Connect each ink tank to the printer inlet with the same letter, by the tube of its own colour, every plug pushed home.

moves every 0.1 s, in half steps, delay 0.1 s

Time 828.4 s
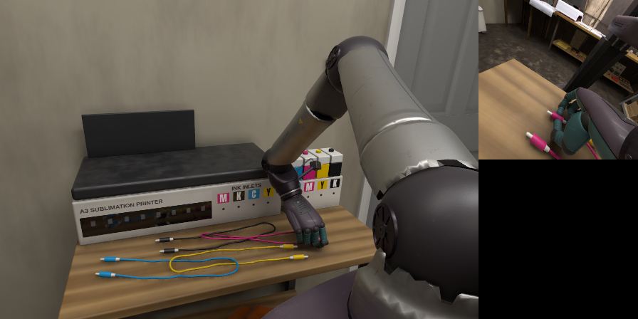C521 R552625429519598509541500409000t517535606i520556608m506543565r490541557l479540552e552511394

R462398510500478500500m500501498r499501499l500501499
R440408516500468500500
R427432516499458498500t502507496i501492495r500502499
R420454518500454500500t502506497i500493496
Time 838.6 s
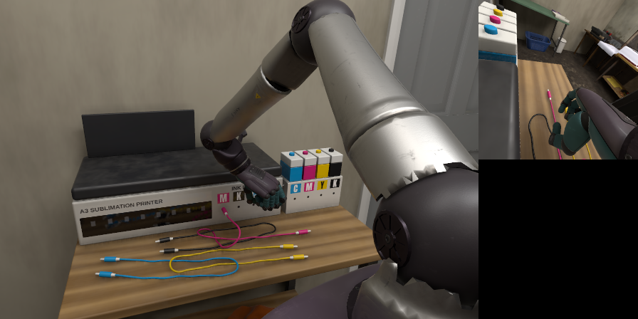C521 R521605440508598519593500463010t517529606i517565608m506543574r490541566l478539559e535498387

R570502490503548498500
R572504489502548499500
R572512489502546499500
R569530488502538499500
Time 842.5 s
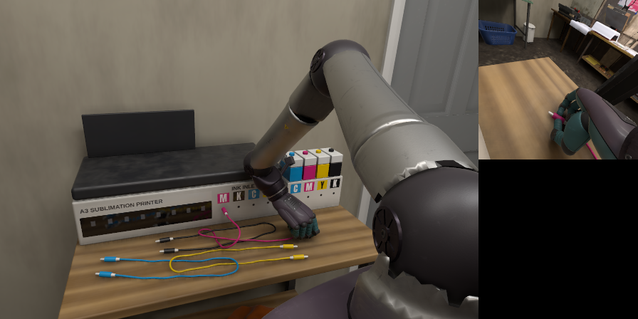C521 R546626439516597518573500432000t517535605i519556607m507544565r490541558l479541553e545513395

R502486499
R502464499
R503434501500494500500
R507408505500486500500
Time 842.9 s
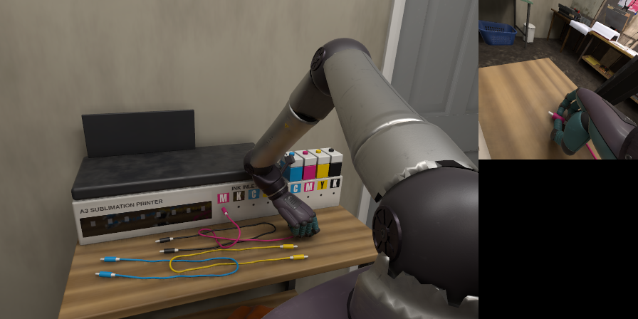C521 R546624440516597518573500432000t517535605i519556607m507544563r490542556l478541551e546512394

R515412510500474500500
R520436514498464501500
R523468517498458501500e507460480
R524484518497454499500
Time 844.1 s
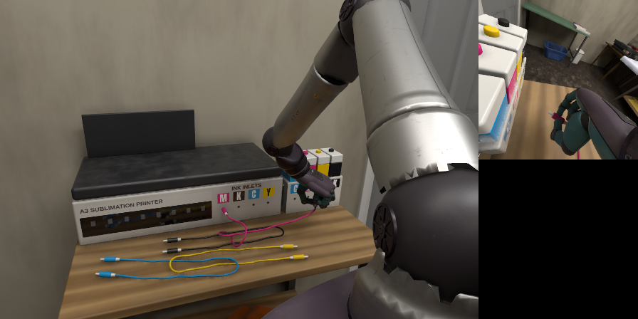C521 R556608449502598522600500491000t517536605i519556608m507545563r490542556l478541551e553492385

R524496521500454500500
R522498522500456500500
R516512528499464498500
R506530535500474500500
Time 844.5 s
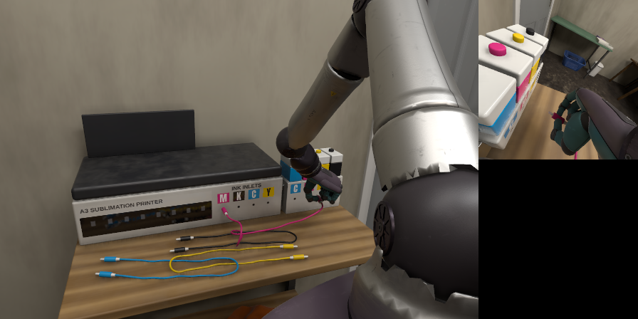C521 R560608452496598521598500518000t517536605i519556608m507545563r490542556l478541551e557490382

R498540538500484500500
R495540532
R494528522
hold
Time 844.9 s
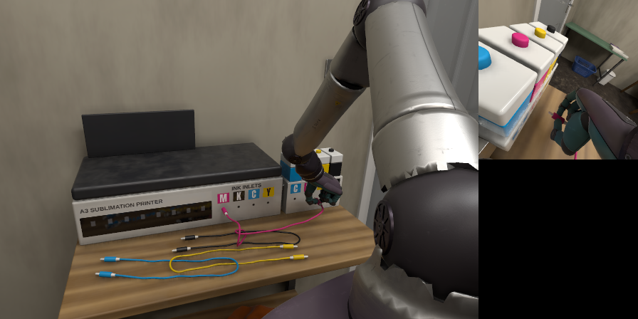C521 R560613458494598519595500530000t517535605i519556608m507545563r490542556l478541551e558495386

hold
R500500500
hold
hold
R501498497
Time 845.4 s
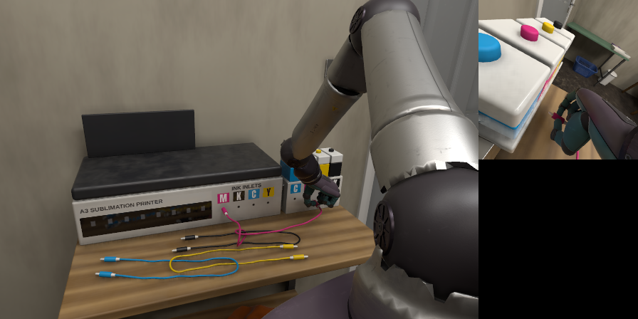C521 R560615460494598520595500530000t517535605i519556608m507545563r490542556l478541551e558497387

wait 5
R499498498
hold
hold
R499498498
hold
hold
hold
R498498505500494500500
R495498512500490500500
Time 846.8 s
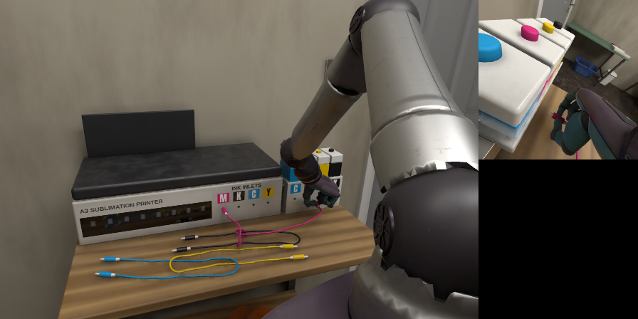C521 R560615460494598520595500530000t517535605i519556608m507545563r490542556l478541551e558497387

R493498520497486499500
R493500520497488499500
R493500520
R493498520500494500500
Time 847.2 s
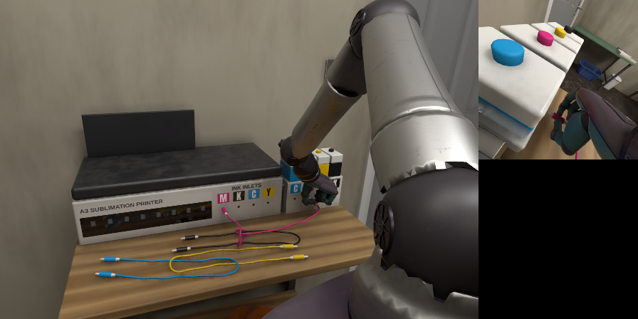C521 R558615463493598518593500537000t517535605i519556608m507545563r490542556l478541551e558498387

R495498519
R495498516
R497498511
hold
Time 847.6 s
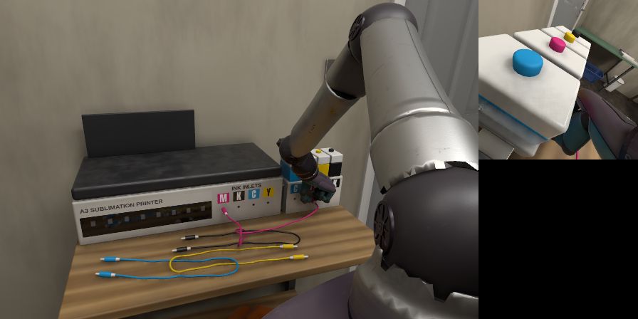C521 R558615466493598517592500539000t517535605i519556608m507545563r490542556l478541551e558500388

hold
R497498502
hold
hold
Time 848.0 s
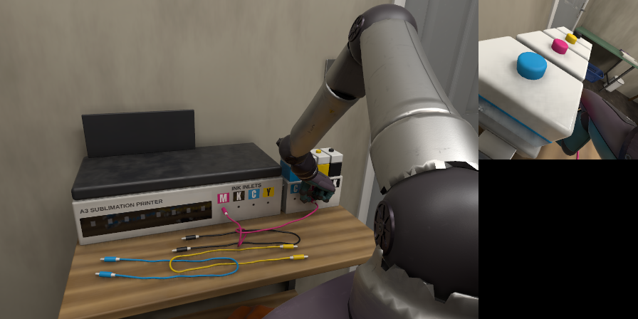C521 R558615467493598518592500539000t517536605i519556608m507545563r490542556l478541551e558500389

R496498505500502500500
R492496509500506500500
R489496513
R487496517501506502500
R485496518503506501500
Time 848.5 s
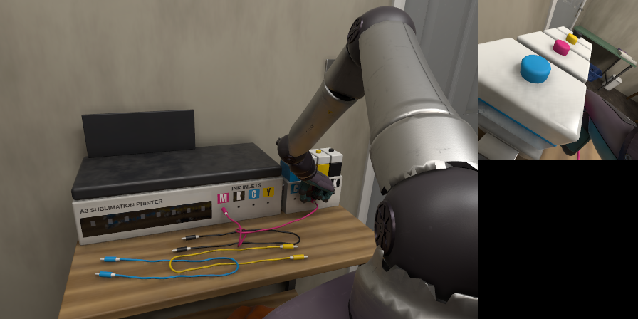C521 R557615467493598517593500536000t516536605i519556608m507545563r490542556l478541551e558501389

R486494520503506501500t505514493i503484489m500501499r500501500l500501500
R487496514500504500500
hold
Rt504514492i503485490
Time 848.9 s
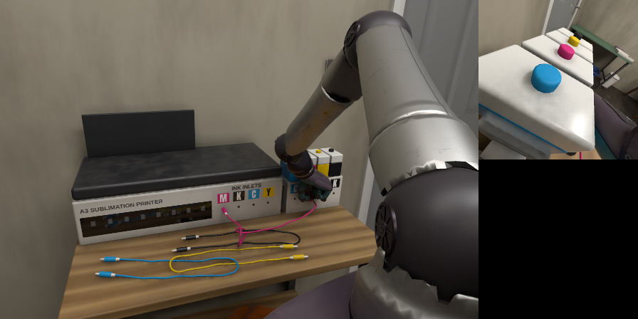C521 R557615469494598518595500533000t516536605i519556608m507545563r490543556l478542551e557503390

hold
R490496510
R490496510
R494496506t502508496i502492495
R500498496500500500500t500499500i500499500
R502498492t500497500i500502500
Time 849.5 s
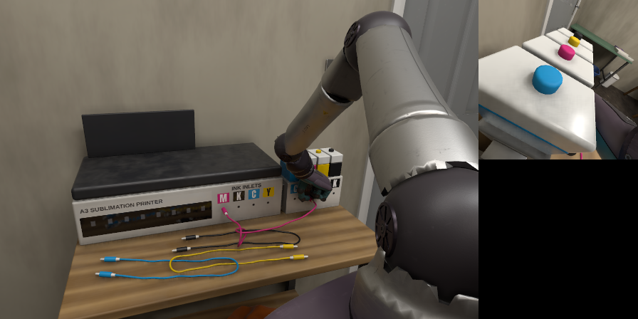C521 R557615469494598518595500532000t515536605i519557608m507545562r490543556l478542551e557503390

R501500490t500495502i499503500
R502500492t500496500i499503499
Rt500499500
R503490494i500502500
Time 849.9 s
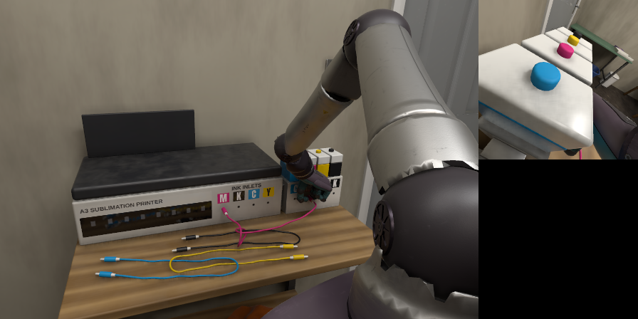C521 R557615468494598518595500532007t515531606i518560608m507545562r490543556l478542551e557502390

R504476491t501501500i500502500m500499503r500499502l500499502
R500456479500498500500t502498500i500504500m500498507r500497503l500499503
R493438467500496500500t502497501m500498507r500498506l501498505
R468440456500486500500m500499507r500499504l500499503
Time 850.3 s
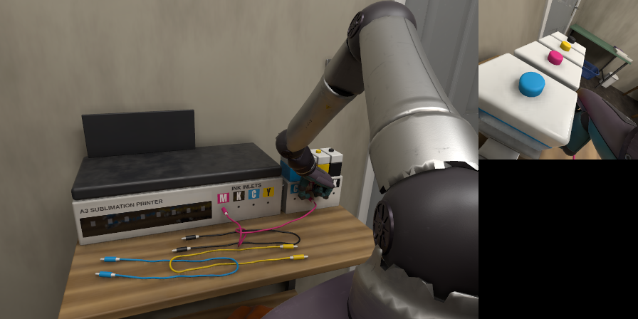C521 R557611466494598518594500533008t516531605i518564607m507544567r490541559l478541553e558499388

R434458448500476500500m500500505r500500503
R401480448500466500500t501500500r500500502l500500502
R383494447500462500500r500500502
R379500449500460500500r500500502
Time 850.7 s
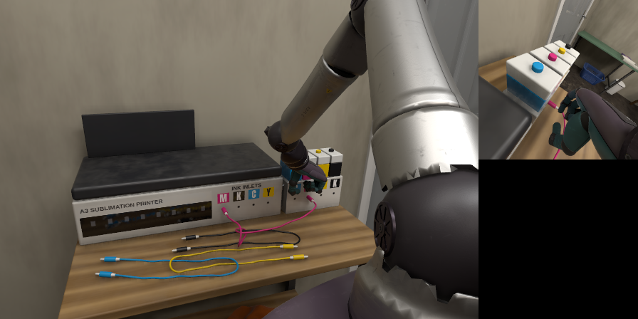C521 R546605458491598517589500546010t517529606i518565608m507543573r490540563l478540557e556489382

R379500449501458502500m500500501r500500502l500500501
R379500449501458502500r500500502
R379500449501460502500
R379502449500460500500l501499501
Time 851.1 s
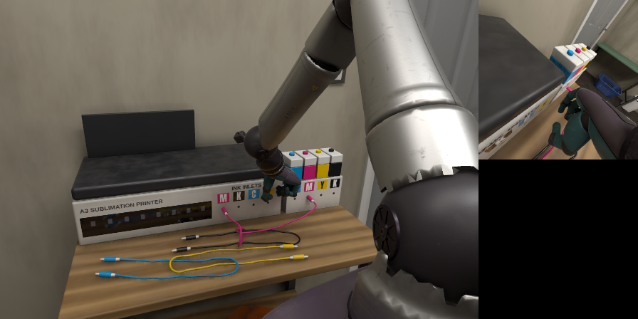C521 R525605450487598515575500566010t517529606i518565608m507543574r490540566l478540558e548486380

R377502450500460500500
R378502452501458502500
R378500452501460502500
R380504451501460502500
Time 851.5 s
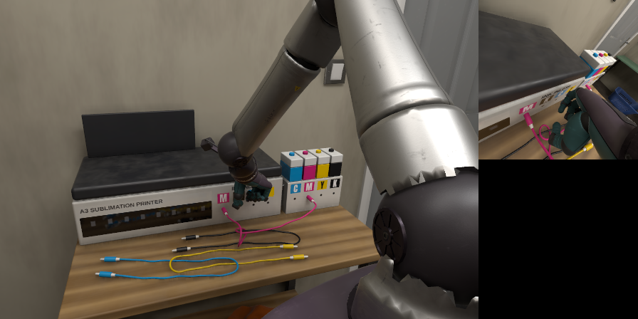C521 R504605442484598512558500582010t518529606i518565608m507543574r490540566l479539559e541485379

R379508449501460502500
R390522452501464502500
R407540458500472500500
R432552470498482501500e462546526
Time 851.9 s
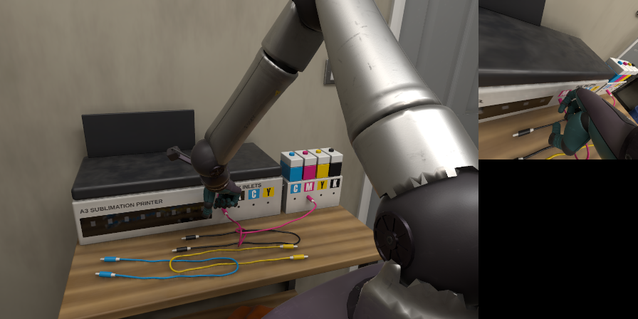C521 R484608433481598508538500592010t518529606i518565608m507543574r490540566l479539559e533486379

R460552482e473546525
R481538490e483534519
R494520494e490520510
hold
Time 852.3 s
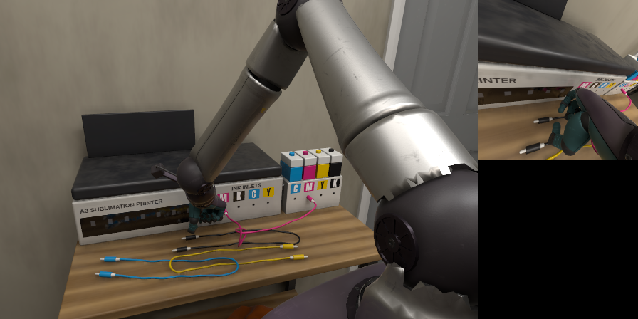C521 R476616430481598506533501594010t518529606i518565608m507543574r490540566l479539559e528493382

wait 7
R503498501
hold
hold
R502498496501508502500
R501498493502518503500
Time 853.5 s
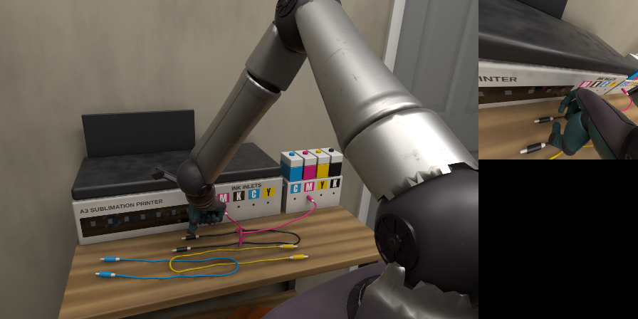C521 R476616430480598506533501594010t518529606i518565608m507543574r490540566l479539559e527494383

R499500489502532503500
R498500488503542505500
R498500485505548504500
R499500482505548504500
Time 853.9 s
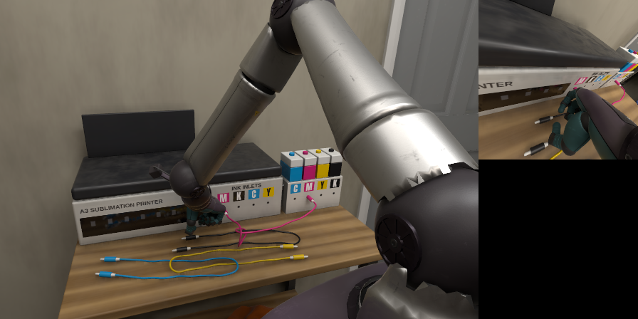C521 R476616429480597510547500588010t518529606i518565608m507543574r490540566l479539559e525495383

R498500485505548504500
R498500485506548506500
R498500485506550506500
R497500483505550504500
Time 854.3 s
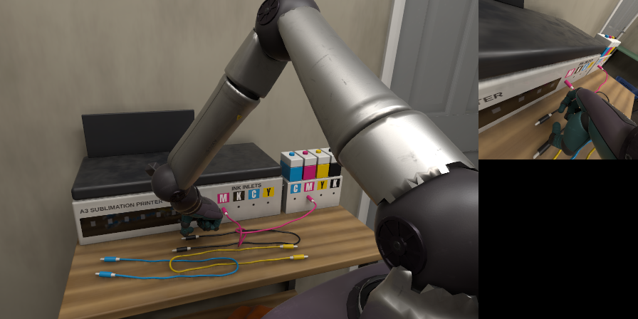C521 R476616427481596519570500572010t518529606i518565608m507543574r490540566l479539559e519497382

R497498486505550504500
R497498486506548503500
R499500487506546503500
R498500488505542502500
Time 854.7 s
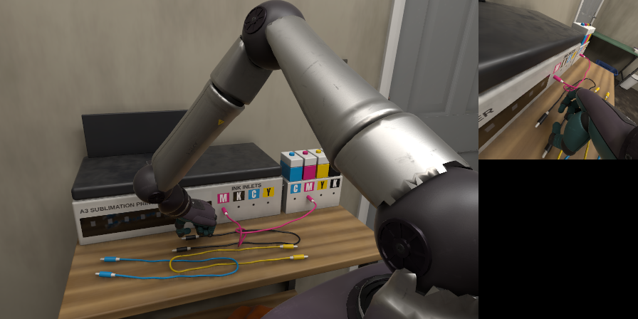C521 R475616425485595527588500548010t518529606i518565608m507543574r490540566l479539559e515501382

R499500489504534500500
R500498491503524501500
R502498495503514501500
hold
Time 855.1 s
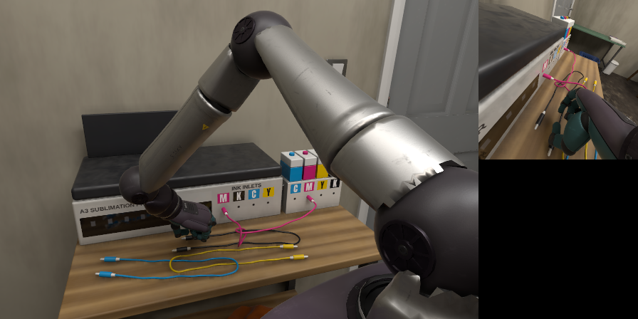C521 R474616424491594533596499529010t518529606i518565608m507543574r490540566l479539559e511504382

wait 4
R502498499
hold
hold
R496508521503500501500t500502500i500499500
R490518540505502502500t501506498i501494498m500500498r500500498l500500499
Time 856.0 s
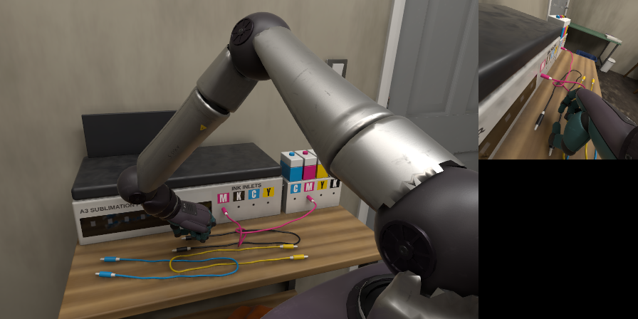C521 R475616423491594533597499526010t518529606i518565608m507543574r490540566l479539559e510504382

R484530562509502504500t500502499i500498499m499500500r499500500l500500501
R483534567509502504500t501507497i501494497m500500498r500500498l500500499
R487540554t500499501i500500501m500500501r500500501l500500501
R493540532504502502500t500503499i500495499m500500499r500501499l500500499
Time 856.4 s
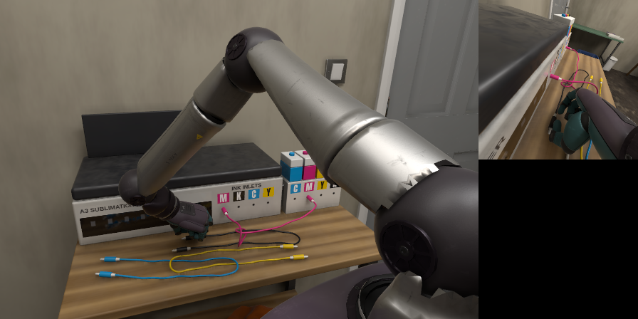C521 R472620432491592537597500525004t518534605i519561606m506543573r490540565l479539559e508510384

R500530509504508502500t499498501i499501501m500500501r500500501l500500501
R503514498505514502500t500504499i500496499m500500498r500500498l501500499
R505504493505518502500t499498502i499503502m500500501r500500501l501500501
R506500490504520500500t500498502
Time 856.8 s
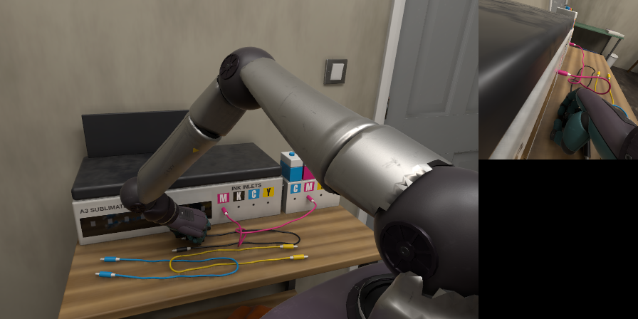C521 R471626436491591540598500521001t518535605i518559606m506543573r490540565l479539559e506517385

R506500490503522501500l500500501
R506498490503522501500
R506498490503522501500
R506498490504522500500
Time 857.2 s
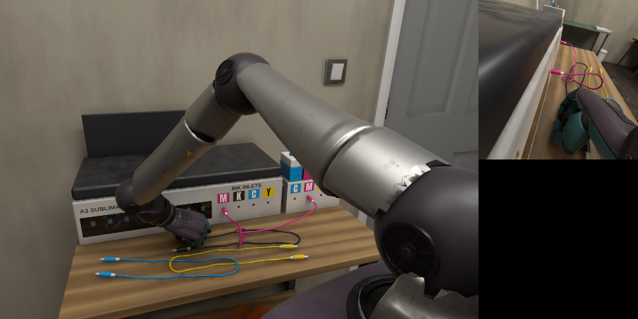C521 R472626435496591542600500509004t518533607i518561608m506543574r490540566l479539560e504519385

R506500490504522500500
R506500490504522500500
R506500490503522501500
R506498490503522501500
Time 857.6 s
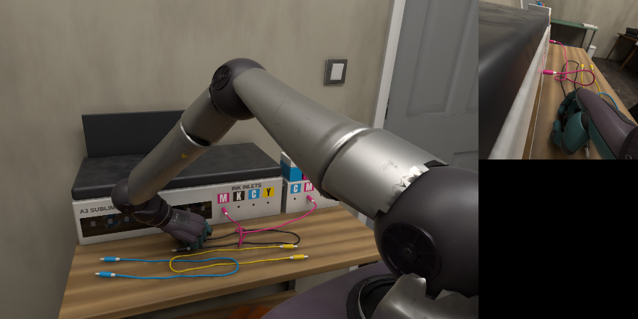C521 R473626433502589545600500496004t518533607i518561608m506543574r490540566l479539560e503521385

R505492493503520501500m500501501
R504484495503516501500t500496500i500504500
R503472498502506499500
R504464502500494500500
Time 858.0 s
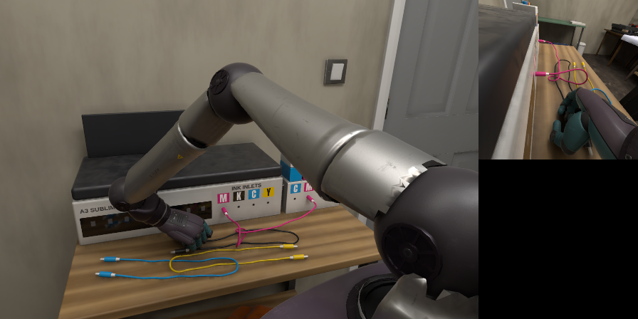C521 R473625432507589546599500485006t518532607i518562608m506544574r490540566l479539560e502522384

R505468502497478499500
R505480502496466500500
R508490498494458501500
R508494498494454501500
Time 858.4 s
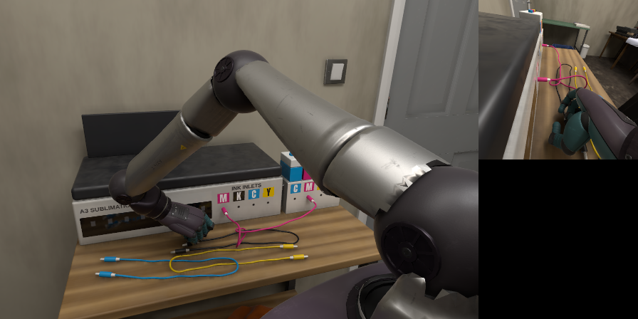C521 R474620432503589545600500493010t518529607i518565608m506544575r490540566l479539560e504517384

R508494498493452499500
R508494498493452499500
R508494498493452499500
R506494499495452498500
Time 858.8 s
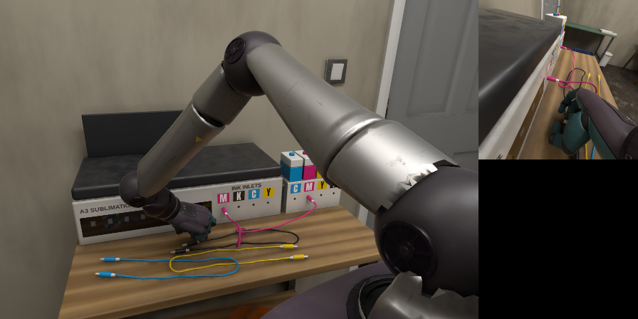C521 R474620432491591541598500521010t518529607i518565608m506544575r490540566l479539560e509510384

R506494499495452498500
R506496499494452497500
R506494499494452497500
R508496498495452496500
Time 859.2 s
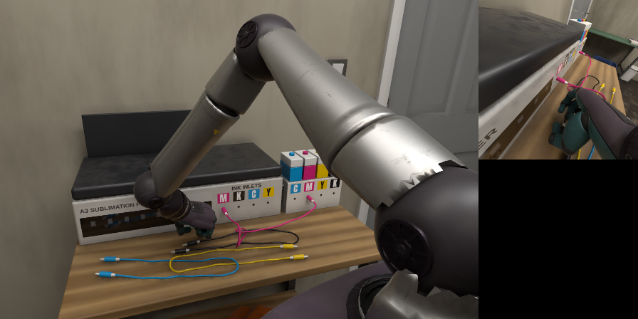C521 R474619432482592534588500547010t518529607i518565608m506544575r490540566l479539560e513504384

R506494499496452498500
R505494497495452496500
R506494499495452496500
R506494499495452496500
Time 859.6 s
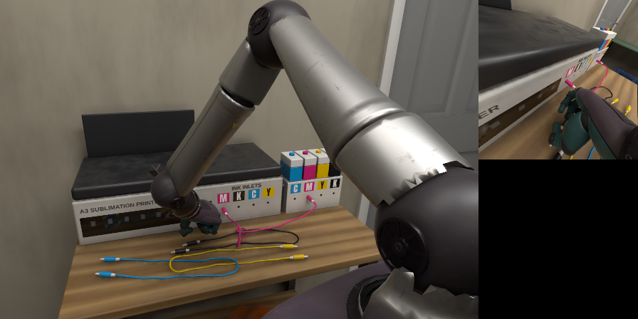C521 R475619431476594525572500570010t518529607i518565608m506544575r490540566l479539560e518499383

R506494499495452496500
R506494499497452495500
R506494499497452495500
R506494499497452495500
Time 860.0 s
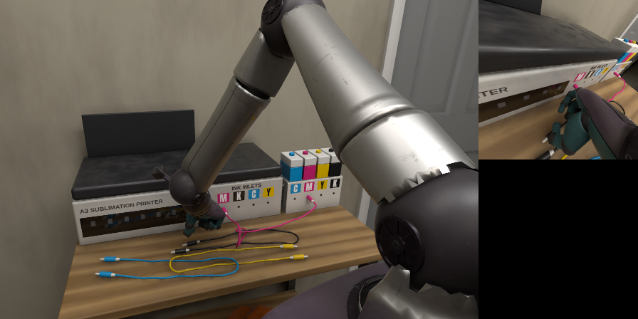C521 R475618431473595515549500587010t518529607i518565608m506544575r490540566l479539560e523495383

R504494500497452495500
R503494498499452494500
R503494498500452496500e537492504
R505496497500452496500
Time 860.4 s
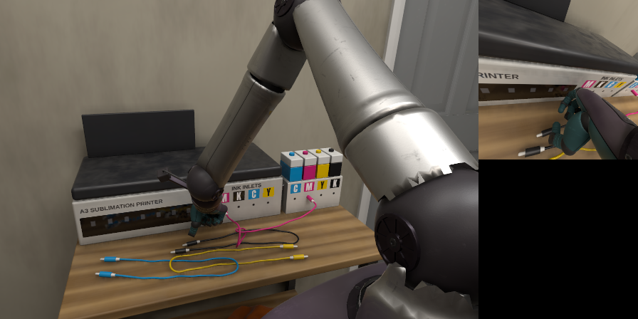C521 R476617430474596506523500597010t518529607i518565608m506544575r490540566l479539560e527492382

R505496497500452496500
R503494498499452494500
R503494498502454495500
R504494500502458495500
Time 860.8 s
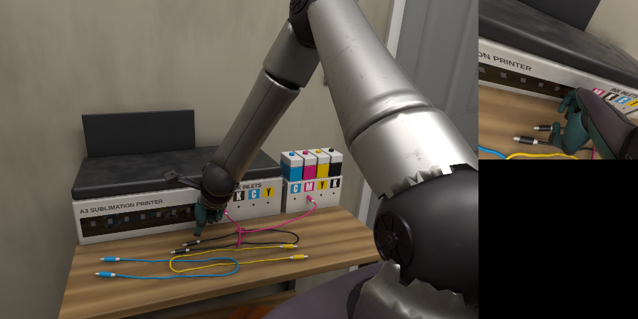C521 R476617430477597498495500600010t518529607i518565608m506544575r490540566l479539560e533491383

R504496500501466497500
R502496499501476497500
hold
hold
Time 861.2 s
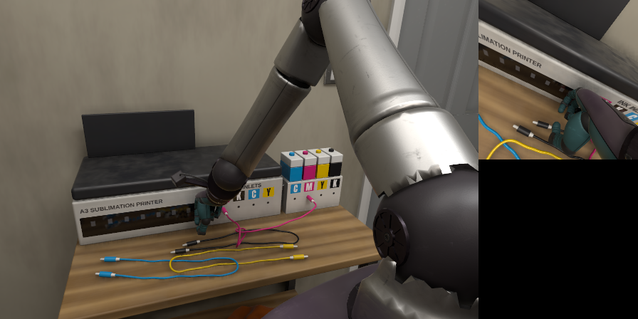C521 R477616430480598494473500596010t518529607i518565608m506544575r490540566l479539560e538491383

hold
hold
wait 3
R495514491500498500500
R488528484498496501500
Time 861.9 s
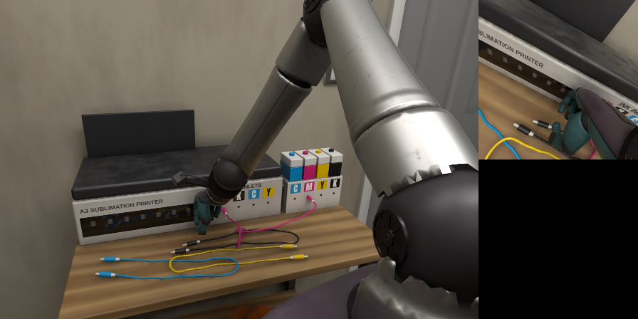C521 R477616430481598494471500596010t518529607i518565608m506544575r490540566l479539560e538491384

R484540479
R487542482499496503500
R491538489
R499532494t500505500i500495500
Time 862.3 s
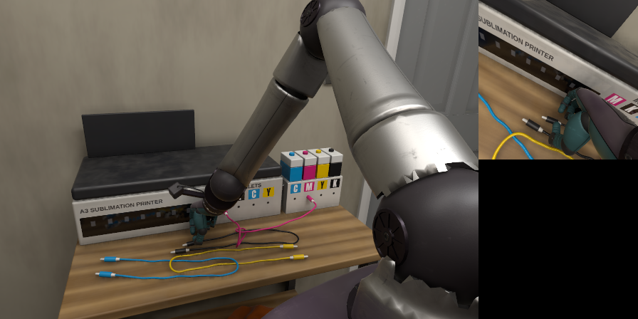C521 R474623427480598493469501595010t518529607i518565608m506544575r490540566l479539560e538496387

R501522497
R501512497i500495500e505518509
Ri501495500e503510505
Rt500501500i501495500
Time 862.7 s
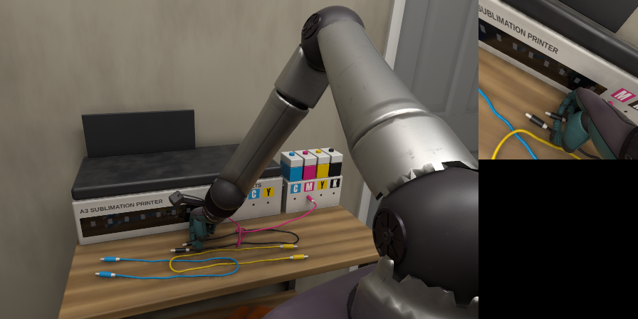C521 R474626426480598493469500595003t518534607i518560608m506544575r490540566l479539560e539501389

Rt500502500i500497500
Rt501505497i501493496m500499498r500500499l500500499
Rt501512493i502487492m500500497r500500497l500500497
Rt502517489i504483488m500500497l501500497
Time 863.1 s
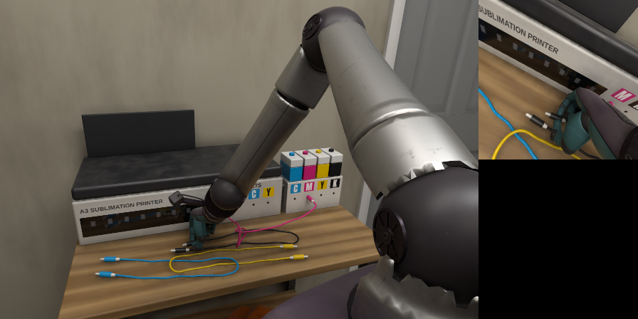C521 R474626426480598493469500595000t518535606i519556608m506544574r490540565l479539559e540501390

Rt502517490i502484489m500500497r500500497
Ri500485490m500500497r500500497l501501498
Rm500500497l501500498
Ri503484490m500500497r500500497l500500498
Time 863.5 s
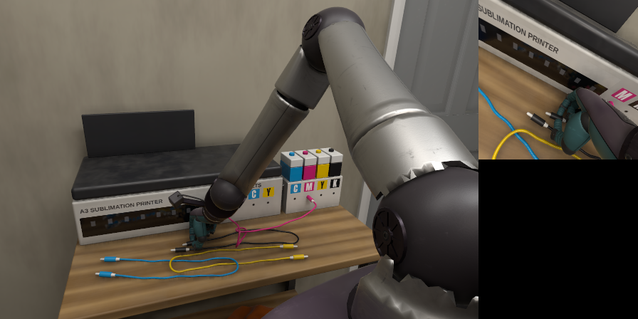C521 R474627426480598493469500595000t517536606i519556607m506544570r490540561l479540556e539501390

Rm500500497l500500498
Rm500500497r500501497l500500498
R502486499
R502464499t502517490m500500497r500501498l500501498
